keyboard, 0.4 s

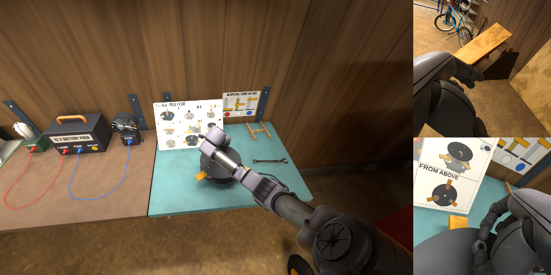R 69 727 645, -1 100 -1, 42 1 91, 5, tips 16 31 108, 22 58 109, 5 45 63, -12 42 56, -28 39 51. L -563 332 -273, -82 57 2, 3 0 100, 96, tips 15 12 123, 26 -105 124, 5 -106 125, -16 -106 122, -40 -102 103. Base. Head -58 45. Camera 854, 0 71 71, 100 0 0

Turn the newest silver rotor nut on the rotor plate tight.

R> r1 s3 e30 x1 thumb -1 -9 3 index 1 8 4
